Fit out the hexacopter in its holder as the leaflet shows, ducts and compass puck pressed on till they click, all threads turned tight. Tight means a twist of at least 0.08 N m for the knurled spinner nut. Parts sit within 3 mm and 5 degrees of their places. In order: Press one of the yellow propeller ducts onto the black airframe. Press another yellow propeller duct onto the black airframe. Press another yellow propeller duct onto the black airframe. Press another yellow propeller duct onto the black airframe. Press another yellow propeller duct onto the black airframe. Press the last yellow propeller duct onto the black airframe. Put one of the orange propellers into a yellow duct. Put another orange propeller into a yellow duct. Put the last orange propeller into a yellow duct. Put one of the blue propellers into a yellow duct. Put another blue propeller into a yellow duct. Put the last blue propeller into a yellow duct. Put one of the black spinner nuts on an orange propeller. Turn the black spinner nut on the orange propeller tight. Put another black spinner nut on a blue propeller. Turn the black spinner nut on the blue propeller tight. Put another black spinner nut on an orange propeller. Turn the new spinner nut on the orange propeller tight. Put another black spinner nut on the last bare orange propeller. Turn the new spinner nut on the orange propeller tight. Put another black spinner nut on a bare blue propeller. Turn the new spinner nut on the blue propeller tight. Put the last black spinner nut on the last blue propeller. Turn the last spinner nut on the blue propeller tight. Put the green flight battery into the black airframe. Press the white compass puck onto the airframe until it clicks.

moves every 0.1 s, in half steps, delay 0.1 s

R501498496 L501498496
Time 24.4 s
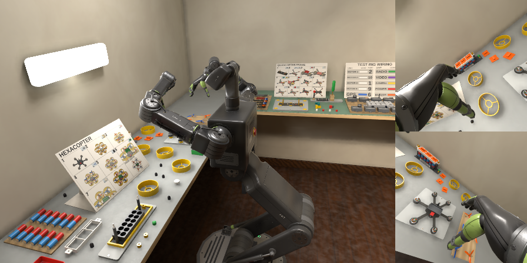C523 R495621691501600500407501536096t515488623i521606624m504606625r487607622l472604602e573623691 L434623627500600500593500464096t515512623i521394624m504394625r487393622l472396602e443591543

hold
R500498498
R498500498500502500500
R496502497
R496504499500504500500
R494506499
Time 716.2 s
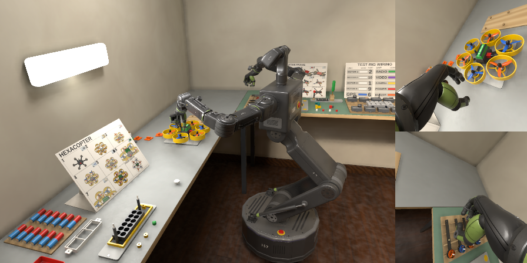C523 R590641791500600500441500581011t517529606i518565608m506544574r490540566l479539559e676621775 L465650631501600502561501421042t515482624i524425625m506425625r490460566l479461559e527622553

L496498426498464502500
L496498426498464502500
L496498426500464500500
L496500426500462500500e537510474
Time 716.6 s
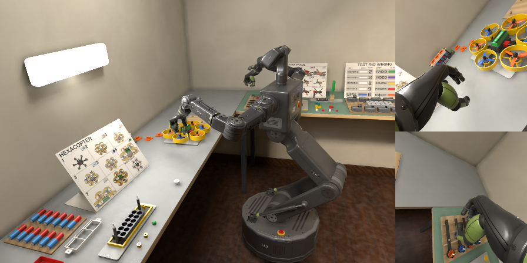C523 R590641791500600500441500581011t517529606i518565608m506544574r490540566l479539559e676621775 L465650617499600501579501438042t515482624i524425625m506425625r490460566l479461559e534623548

Re498502502 L496500426498462500500e534514480
L495498428498464502500
L495496428500464502500
L496498426500462500500
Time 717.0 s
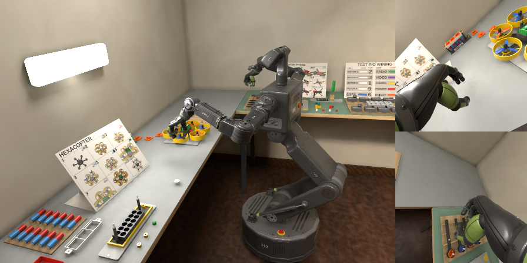C523 R590641791500600500441500581011t517529606i518565608m506544574r490540566l479539559e676622775 L464650600499600501593502463042t515482624i524425625m506425625r490460566l479461559e542625543

L496498426498462500500
L496500426498464500500
L495500428498464500500e522508492
L495498428498464502500e518510493
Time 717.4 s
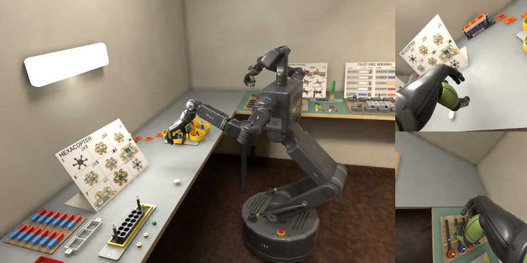C523 R590641791500600500441500581011t517529606i518565608m506544574r490540566l479539559e676622775 L463650581499600500600502495042t515482624i524425625m506425625r490460566l479461559e549627540

L495498428500462502500
L495500428500462500500
L495504428498464500500
L495510430498464502500
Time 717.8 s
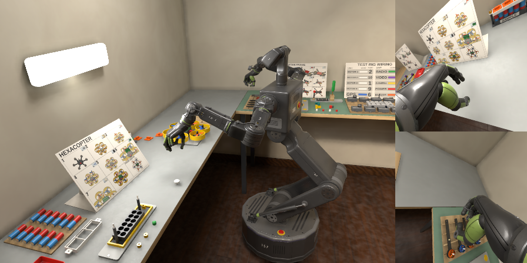C523 R590641791500600500441500581011t517529606i518565608m506544574r490540566l479539559e676622775 L462650567498600500598502520042t515482624i524425625m506425625r490460566l479461559e552627539

L494520434498462502500
L495532438498462500500
L497546449498464500500
L497556461500464502500e502504500
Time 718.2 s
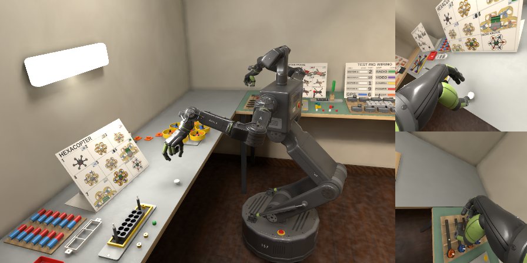C523 R590641791500600500441499581011t517529606i518565608m506544574r490540566l479539559e676622775 L461655551498600499588502547042t515482624i524425625m506425625r490460566l479461559e554627538

L499564473500462502500e493504503
L499566484498464502500e489500504
L499560494498478500500
L500548500500490500500
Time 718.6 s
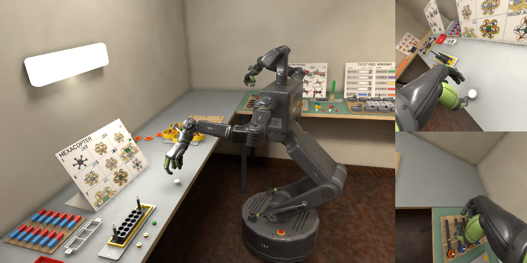C523 R590641791500600500441499581011t517529606i518565608m506544574r490540566l479539559e676622775 L461671544498600497571504571042t515482624i524425625m506425625r490460566l479461559e552627538

L500524502
hold
hold
hold
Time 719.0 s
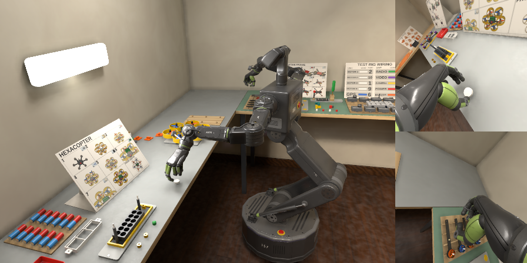C523 R590641791500600500441499581011t517529606i518565608m506544574r490540566l479539559e676622775 L460676544497600498569504573042t515482624i524425625m506425625r490460566l479461559e552627538

hold
L499498504
L499498506
hold
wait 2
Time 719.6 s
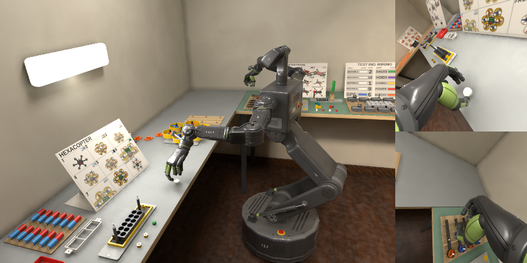C523 R590641791500600500441499581011t517529606i518565608m506544574r490540566l479539559e676622775 L460676545497600498569504572042t515482624i524425625m506425625r490460566l479461559e552627538

L500514500
L502530502
L500534502
L500528502
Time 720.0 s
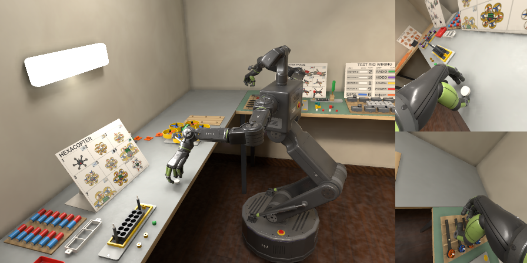C523 R590641791500600500441499581011t517529606i518565608m506544574r490540566l479539559e676622775 L460680545498600498569503572042t515482624i524425625m506425625r490460566l479461559e552626539

L502516500
hold
L500498502
hold
Lt500496501i500505500m500504501
